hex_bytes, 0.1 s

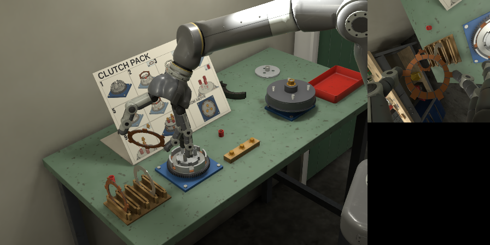R -144 709 1024, -50 82 -27, 83 55 13, 107, tips 0 -69 176, 30 114 166, 0 62 178, -30 113 165. Base. Camera 897, -4 55 84, 100 7 0

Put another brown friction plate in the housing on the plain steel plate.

83E8927B780685A64064C800800800800800800800800800800800800800800800
